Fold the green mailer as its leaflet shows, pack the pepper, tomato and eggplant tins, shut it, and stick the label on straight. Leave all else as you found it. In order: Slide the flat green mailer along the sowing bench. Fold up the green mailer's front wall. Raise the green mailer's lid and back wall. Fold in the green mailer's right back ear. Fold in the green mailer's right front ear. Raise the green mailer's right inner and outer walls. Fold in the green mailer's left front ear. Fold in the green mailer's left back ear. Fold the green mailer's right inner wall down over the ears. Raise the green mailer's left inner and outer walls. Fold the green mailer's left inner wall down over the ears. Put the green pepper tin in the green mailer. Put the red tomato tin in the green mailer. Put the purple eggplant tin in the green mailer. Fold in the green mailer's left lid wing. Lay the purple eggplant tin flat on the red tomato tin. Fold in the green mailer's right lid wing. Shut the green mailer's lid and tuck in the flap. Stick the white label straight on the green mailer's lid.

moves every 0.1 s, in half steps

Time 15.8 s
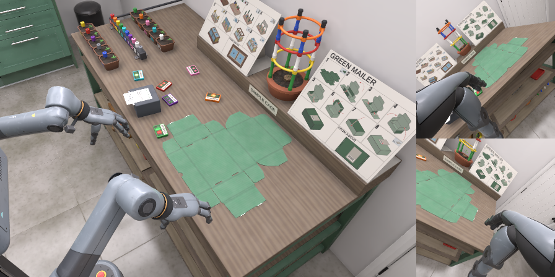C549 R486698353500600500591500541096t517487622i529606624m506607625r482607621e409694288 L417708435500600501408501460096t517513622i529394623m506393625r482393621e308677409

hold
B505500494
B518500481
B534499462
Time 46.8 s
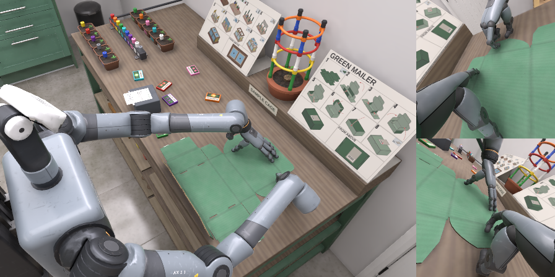C549 R573751407500599514499486599022t517520607i526573608m506544575r487540567e506708323 L545752452486599503404485523096t516516621i533357597m506342595r478356597e443701444

R495512516 L497526503t501498501m500505506
R495512516 Lm500510511
R494510515t502500501 Lm500510511r500501502
R496508512503500501500
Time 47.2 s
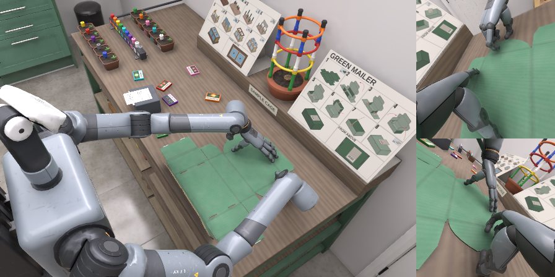C549 R572751408501599513499487599024t516519607i526573608m506544575r487540567e506708324 L546752452487599504404487523096t516518620i533357596m506344597r478356597e443701444

R497506510507500502500t502501501
R497500510513500502500
R498496507513500502500
R498492507513500500500t503503500
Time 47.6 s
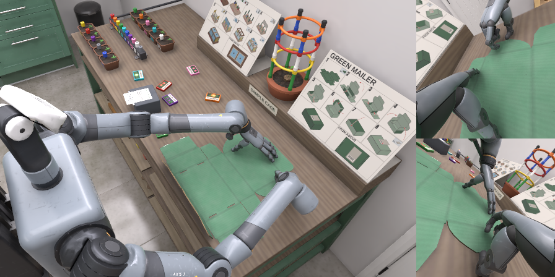C549 R572750409500598521499479598025t516517609i526573608m506544575r487540567e505710323 L546752452488599503403487523096t516519619i533357596m506345598r478357598e442701444

R499488509511500501500t503503499
R497486510511500501500t503504499
R497488510509500501500t503505498
R498494507t503506498
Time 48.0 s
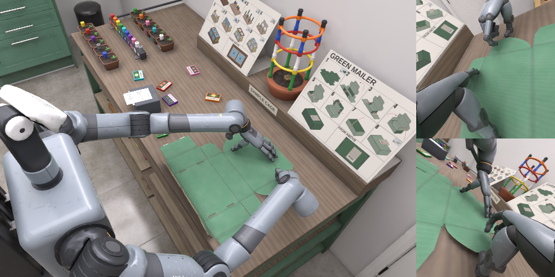C549 R571747410501596527499473596026t517516609i526573608m506544575r487540567e504712321 L546752453488599503403487523096t515519619i533357596m506345598r478357598e442702444

hold
Rt503507498
hold
R499498509t503507498
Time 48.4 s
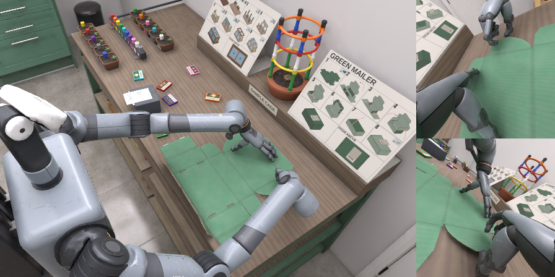C549 R571747410500596527499473596025t517517608i526573608m506544575r487540567e504712321 L546752453488599503403487523096t515519619i533357596m506345598r478357598e442702444

R496488512504500501500t502508498
R494482515
R495482516504500501500t502508498
R494484519507500502500
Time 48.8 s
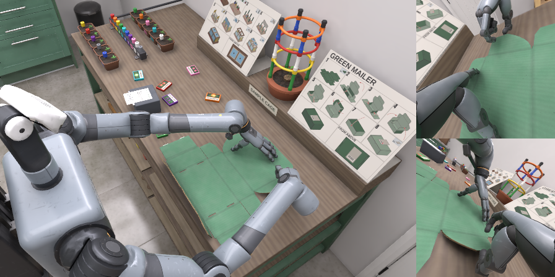C549 R571743411501596530499470596023t517519607i526573608m506544575r487540567e504712320 L546752453488599503403487522096t515519619i533357596m506345598r478357598e442702444

R494484519509500501500
R492486520509500501500t502507499
R491488522507500502500
R491488522507500502500
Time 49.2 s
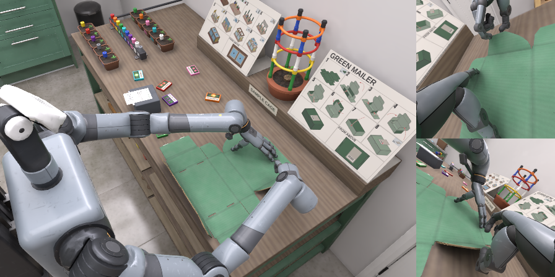C549 R569738414500594535499465594020t518522605i526573608m506544575r487540567e504713320 L546752453488599503403487522096t515519619i533357596m506345598r478357598e442702444

R491490522509500501500
R492490520509500501500t500499502
R494490515510502499500t498495502
R503500501504502499500 L495526497
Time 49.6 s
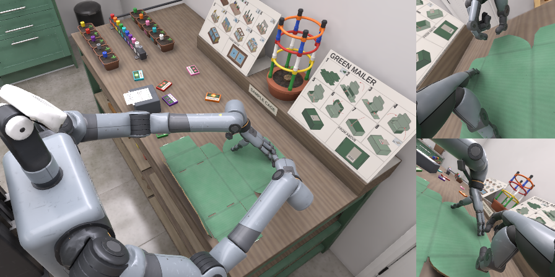C549 R566736418501591541499459591020t518522607i526573608m506544575r487540567e502714321 L546752453488599503403487523096t515519619i533357596m506345598r478357598e442701444

R515516482494500500500t499496500
R526524464485498501500
R532526451484496501500t500499500
R533518436485492501500 L496510501
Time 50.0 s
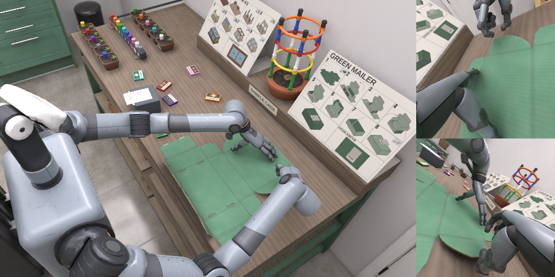C549 R571740409500595532498468595022t517520607i526573608m506544575r487540567e504712319 L546752453488599503403487522096t515519619i533357596m506345598r478357598e442702444

R536508418489486499500 L496482506500502506500
R536500407489482499500 L476466504500510506500m500503504r500499499
R533496404489480499500 L441466501499520504500t501499500m500504505
R522494427494484500500 L409478499501526502500m500499500
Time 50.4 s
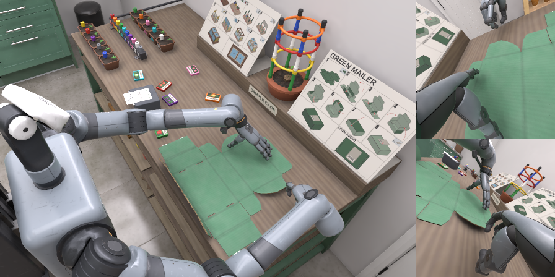C549 R579740388497597525485475596022t517520607i526573608m506544575r487540567e509706313 L538746453486599505406485532096t517514621i533357596m506350605r478356597e437703449

R508496468 L391490497500530500500t500501500m500498498
R500500494498498501500 L390498493498532501500
L392500492499532503500m500498497
L392500492499532503500
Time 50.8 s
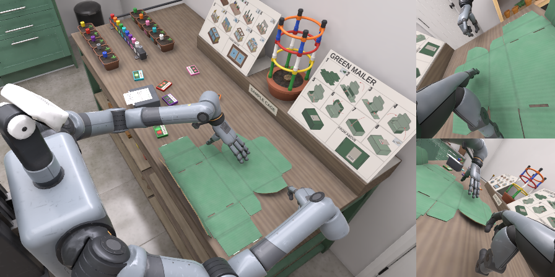C549 R579740386496597524483476596022t517520607i526573608m506544575r487540567e510704313 L514745452488599508416485553096t517515621i533357596m506348602r478356597e418711457

L389500491499532503500
L389500491501532502500
L389500491500532500500
L391500490498532501500
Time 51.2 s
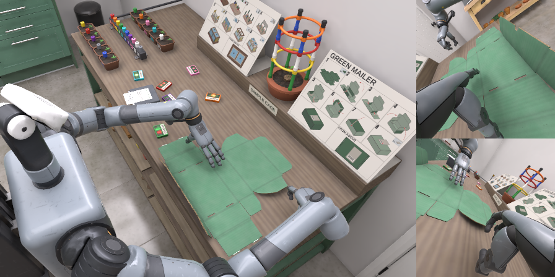C549 R579740386496597524483476596022t517520607i526573608m506544575r487540567e510704313 L491745450490599511431485571096t517515621i533357596m506347601r478356597e398713462

L391500490499532503500
R501500497 L399508490499530503500
L412522490499526503500
L437538494501518502500
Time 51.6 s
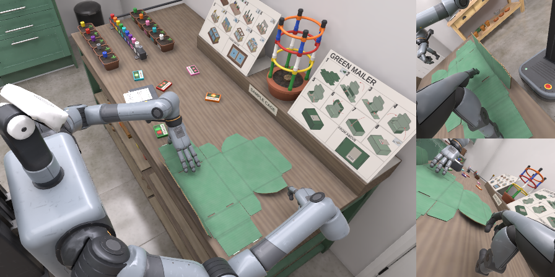C549 R579740386496597524483476596022t517520607i526573608m506544575r487540567e510704313 L471748448492599513447485583096t517515621i533357596m506347601r478356597e380712462

L469550496
L490544497
L495528497m500504505
hold
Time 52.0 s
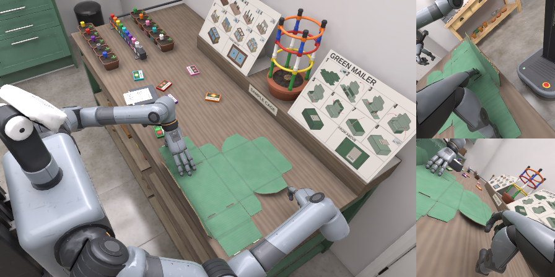C549 R579740386496597524483476596022t517520607i526573608m506544575r487540567e510704313 L469752447494599513448486584096t516518620i533357596m506344597r478356597e376713461

Lm500504506
hold
R501502504
Lm500507508
R502504506
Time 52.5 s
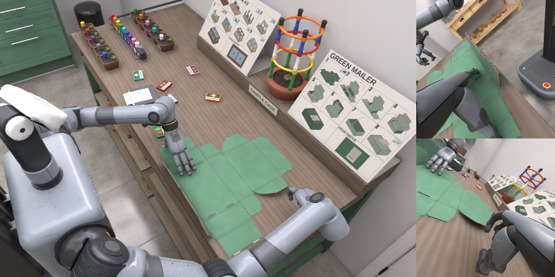C549 R579740386496597524483476596022t517520607i526573608m506544575r487540567e510704313 L469752447494599513448486584096t516518620i533357596m506344598r478356597e376713461

R503504508 L494526502
R502502506
hold
hold
Ri500500501
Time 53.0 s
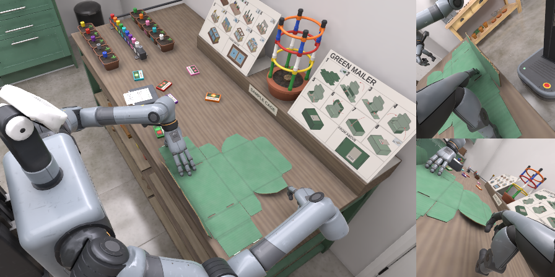C549 R579740386496597524483476596023t517520607i526573609m506544575r487540567e510704313 L469752447494599513448486584096t516518620i533357596m506344598r478356597e375713461

Rt513507503i501508504m500500505r500500501
Rt537526501i503532507m500511531r500499515
Rt548547490i505550500m500554549r499526546
Rt535560473i505553486m500597525r494577545
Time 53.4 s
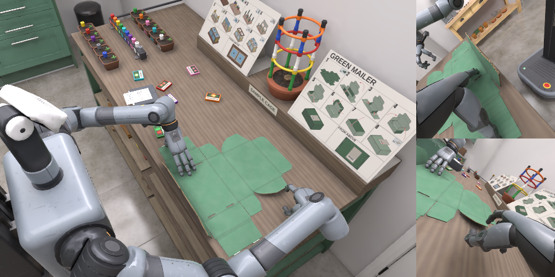C549 R579740386496597524483476596026t564553605i530616614m506576622r487551603e510704313 L469752447494599513448486584096t516518620i533357596m506344598r478356597e375713461

Rt503560465i503532485m500594491r492596515
Ri502517487r493572486
Rt486518489i501507493m500515488r497530483
Rt492505497m500504495r499510491
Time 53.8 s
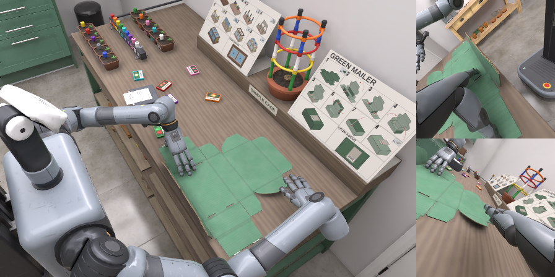C549 R579740386496597524483476596027t560602575i533642598m506650604r479639603e510704313 L469752447494599513448486584096t516518620i533357596m506344598r478356597e375713461

R500506500t499501499i500501498r499506493
R497528484t499501500
R493552467498498501500
R490564459
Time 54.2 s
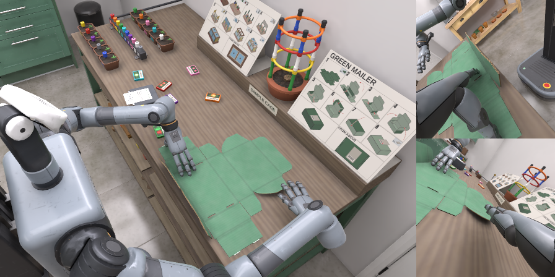C549 R578747381496597523482476596028t559603574i533642596m506652601r478644597e508707311 L469752447494599513448486584096t516518620i533357596m506344598r478356597e375713461

R491562461t501500500
R492558471500498500500t499500500
R494552487500496500500t499500500
R493534517498494501500t497501500 L495526504
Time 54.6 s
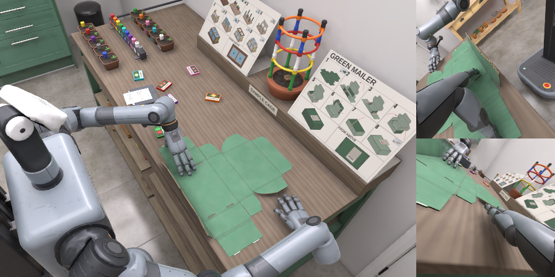C549 R576759376495597524481476595029t560602574i533643596m506652601r478644597e506711308 L469752447494599513448486584096t516518620i533357596m506344598r478356597e375713461

R493516542498494501500t499501500
R491504554
R484502554500496500500t501500500
R481502555500494500500t501500500
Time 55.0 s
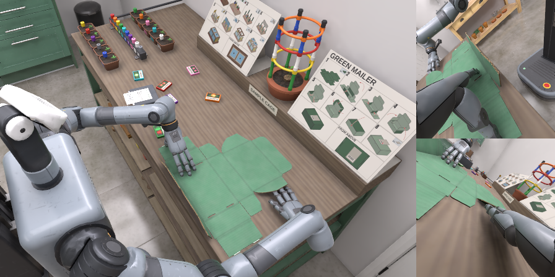C549 R573759387494597523477476594028t559603574i533642597m506652601r478644597e506710314 L469752447494599513448486584096t516518620i533357596m506344598r478356597e375713461

R479500558500494500500
R474496561500494500500
R469494563500492500500t499500500
R466488567500490500500t498501500i500501499
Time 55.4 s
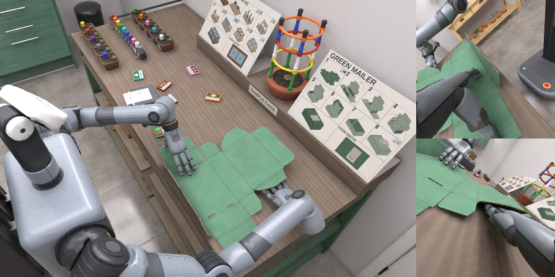C549 R567758399493597523472476593027t559603574i533641598m506652601r478644597e506710320 L469752447494599513448486584096t516518620i533357596m506344598r478356597e375713461

R463482565500488500500
R464468548500480500500i500502498
R457456529500470500500 Lm500504505
R442456503497468497500t504499500 Lm500506508
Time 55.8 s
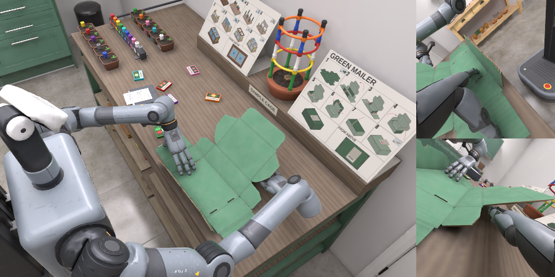C549 R559751406489597522458475587025t551606574i533643596m506652601r478644597e506707326 L469753447494599511447487584096t521523618i533357596m506344597r478356597e374713460

R428462482491472492500t506498500e490528451
R425474473483478489500t507498500i500499501 Lm500509510
R431488477473482484500t508497500 Lm500509511
R444498490467490477500t506498500
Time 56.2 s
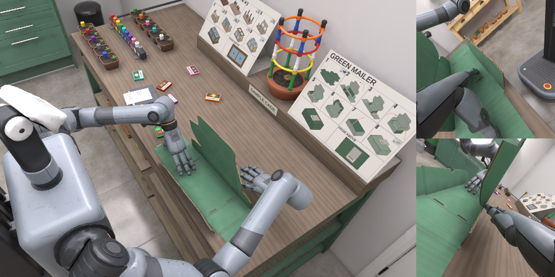C549 R546744398493599510444488582030t563601574i533642597m506652601r478644597e505712316 L469753447495599511447488584096t519524617i533357596m506344598r478356597e375713460

R454498501466498476500t502499500
R456488502467502477500t501500499
R458478493470500479500t501499500 Lm500498498
R454468488475500481500t502499500 Lm500497495
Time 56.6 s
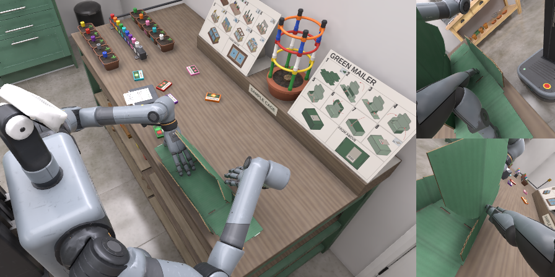C549 R536741397509599488444515581028t558603574i533642597m506652601r478644597e504712314 L469753447494599512448487584096t517523617i533357596m506342596r478355597e375713460

R451470485478500486500 L500522500m500496494
R456492481487500492500 Lm500496494r500501501
R461518479t502499500 Li500502503
R470534481t503499500 Li500503504m500501502
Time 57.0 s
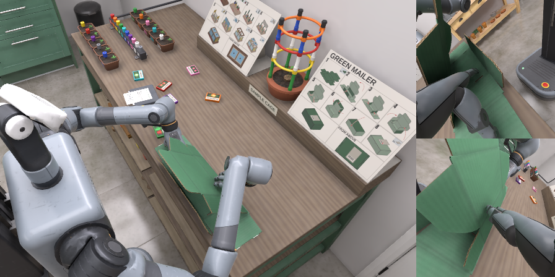C549 R527739393514597481446524581028t557603574i533643597m506652601r478644597e503714309 L469753447493599513449485585096t516523617i534356595m506339590r478354595e375713461

R483536487
R518512498504498505500t504499500
R555490507509496508500t503500500
R582498510511498507500t503499499 L499520504
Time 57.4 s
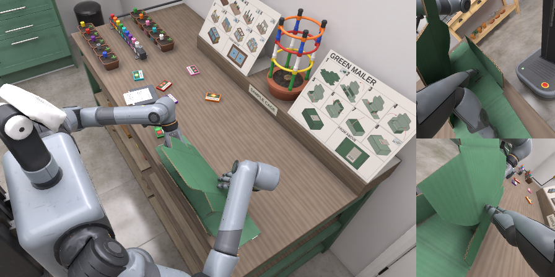C549 R533739393509599487445516582028t560603574i533643596m506652601r478644597e503715308 L469753447494599513449486585096t516523617i534356595m506340591r478354595e376713461

R587522506513502506500
R585534496513502506500t502499500
R587532487513502506500t499500500
R585528475511502507500
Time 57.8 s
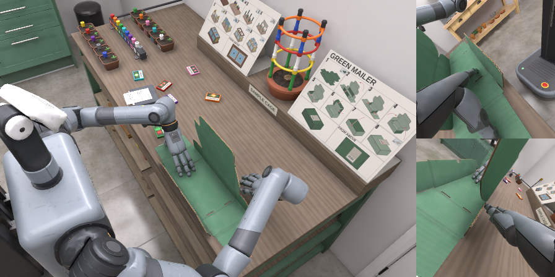C549 R551745391503600496446505584028t560602573i533643597m506652601r478644597e506710312 L469753447493599513449485585096t516523617i534356595m506340591r478354595e376713461

R577522465510502505500t499500500
R553516446507500502500t498501501
R531508430503500501500
R516504423t501500500
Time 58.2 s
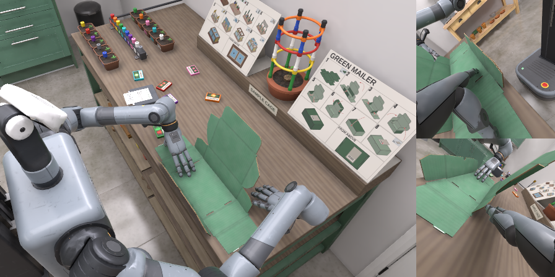C549 R561747379500600500446500584028t558603574i533643597m506652601r478644597e508708309 L469753447493599513449485585096t516523617i534356595m506340591r478354595e376713461

R512502428t499500500
R509504457t499500500
R504502488
hold
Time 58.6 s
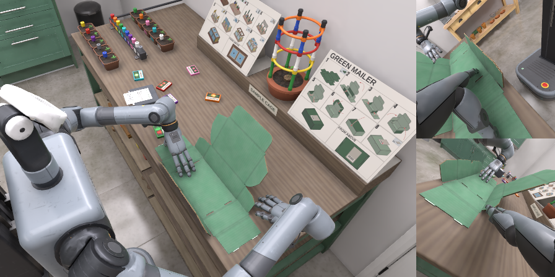C549 R562747370500600500446500584028t558603574i533642597m506652601r478644597e507709302 L469753447493599513449486585096t516523617i534356595m506340591r478354595e376713461

hold
R475504500500498500500
R446504497
R433502495500498500500i500501499
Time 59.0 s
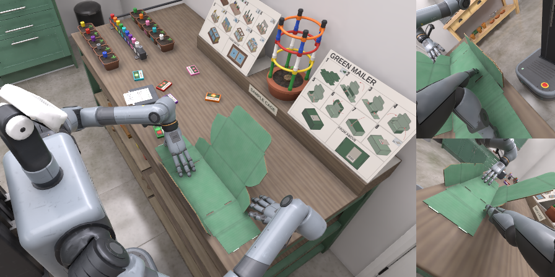C549 R554748370501600500445501584028t558603574i533642597m506652601r478644597e504712298 L469753447493599513449485585096t516523617i534356595m506340591r478354595e376713461

R435500495 L499520503
R438496491499498503500
R440490486
R440484485
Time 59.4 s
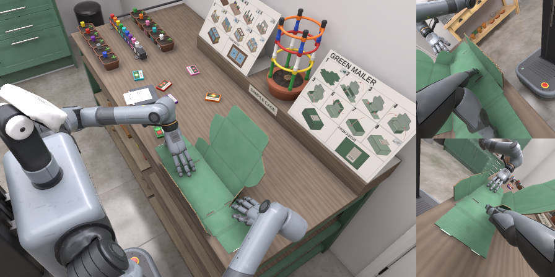C549 R540746367501600500445501583028t558603574i533643596m506652602r478644597e497717289 L469753447493599513449486585096t516523617i534356595m506340591r478354595e376713461

R440482491500498500500
R444486515
R450492540m500501500
R469502557
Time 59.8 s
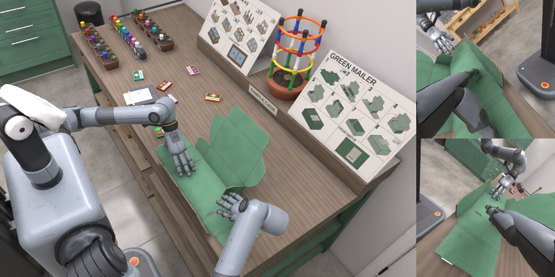C549 R528743371501600500444501583028t558603574i533643596m506653602r478644597e493719286 L469753447493599513449486585096t516523617i534356595m506340591r478354595e376713461

R490512563
R505518559r500500501
R512516547
R503502501
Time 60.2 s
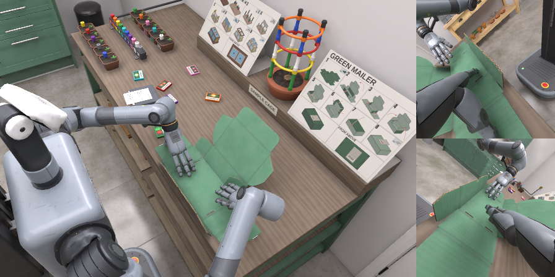C549 R528746382501600500444501583028t558603574i533643596m506653602r478644597e496720294 L469753447493599513449486585096t516523617i534356595m506340591r478354595e376713461

R495486453r500500499
R502484425
R517490420r500500499
R529498416
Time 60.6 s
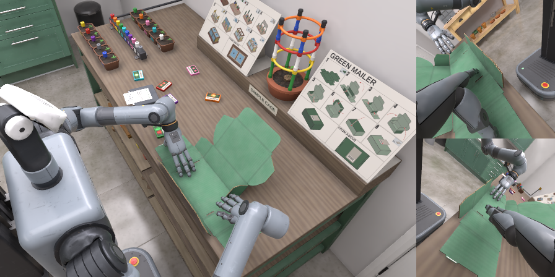C549 R529743366501600500444500583028t558603574i533643596m506653602r478644597e492719284 L469753447493599513449486585096t516523617i534356595m506340591r478354595e376713461

R531502411
R526504409
R515506408e471494453
R486510416
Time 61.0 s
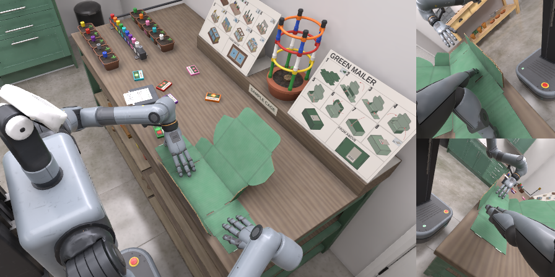C549 R533743345501600500444500583028t558603574i533643596m506653602r478644597e487717273 L469753447493599513449486585096t516523617i534356595m506340591r478354595e376713461

R455512424
R433510434
R422510444
R417512461
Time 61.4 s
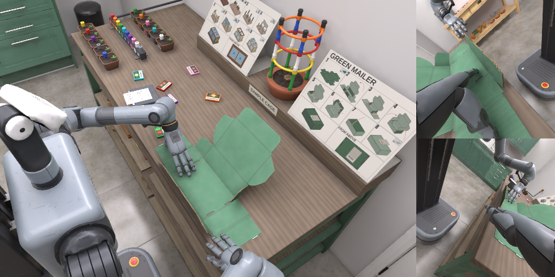C549 R518745332501600500444501583028t558603574i533643596m506653602r478644597e471717260 L469753447493599513449486585096t516523617i534356595m506340591r478354595e376713461

R418512481
R431510526
R447508560
R471504550
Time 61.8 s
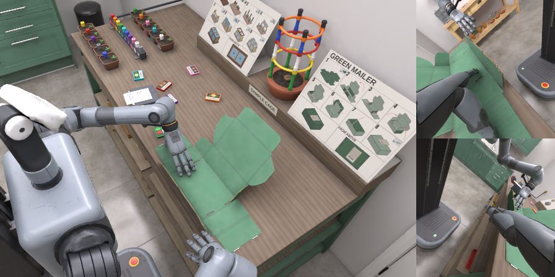C549 R503747338501600500444501583028t558603574i533643596m506653602r478644597e462718256 L469753447493599513449486585096t516523617i534356595m506340591r478354595e376713461

R492502520
hold
hold
hold
hold
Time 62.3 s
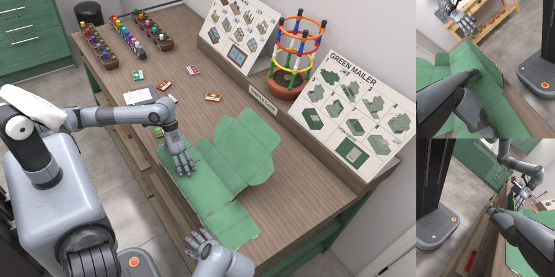C549 R503747338501600500444500583028t558603574i533643596m506653602r478644597e462718257 L469753447493599513449485585096t516523617i534356595m506340591r478354595e376713461

R503500501
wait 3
R522500522e524510519
R540500543
R548502553r500499501
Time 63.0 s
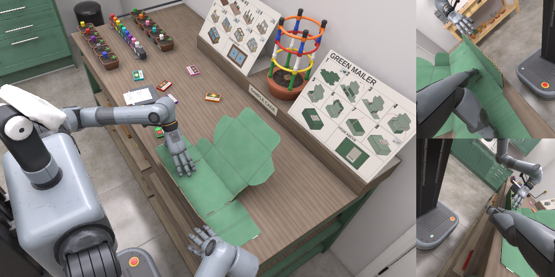C549 R507747342501600500444500583028t558603574i533643596m506653602r478644597e467720260 L469753447493599513449486585096t516523617i534356595m506340591r478354595e376713461

R547502552
R545496550500500500500r500499501 L497520503
R545492550r500500501
R543488551500500500500
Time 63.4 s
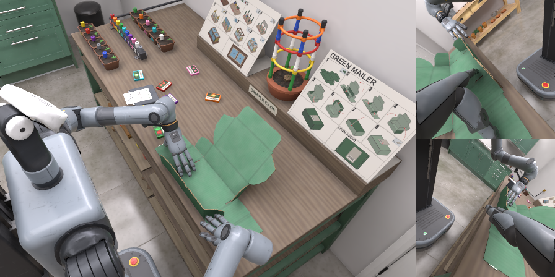C549 R517746353500600499443501582028t558603574i533643596m506653602r478642599e479720269 L469753447493599513448485584096t516523617i534356595m506340591r478354595e376713461

R540484554498498501500r500502498
R528480562489492504500m500501498
R512476568479488507500
R495478561475484508500m500502497e568472570
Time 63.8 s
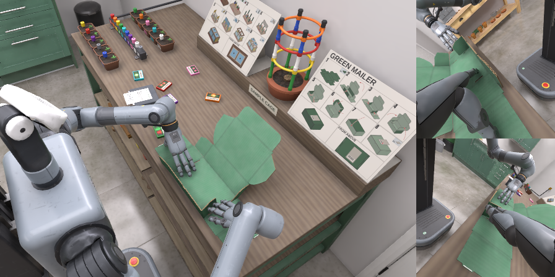C549 R522742365498600491439506579028t558603574i533643596m506651603r478644597e493717283 L469753447493599513448485584096t516523617i534356595m506340591r478354595e376713461

R483484548473482507500m500502498e559462556
R470490537475484506500e549460545
R462496532477488506500e539464533
R456504519486492503500m500499501e522474509
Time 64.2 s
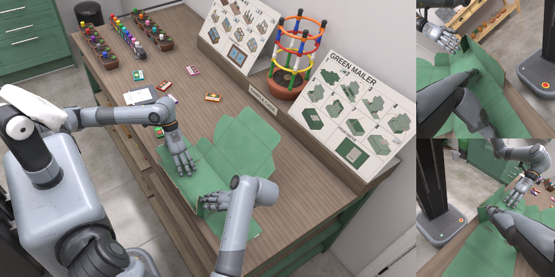C549 R516739372495596471430517569029t558603574i533643597m506654601r478644597e504709293 L469753447493599513448485584096t516523618i534356595m506340591r478354595e376713461

R461508509496498501500e509480489
R502502499503502501500e506484485 L496520501
R545494491506504500500
R553498482516508497500
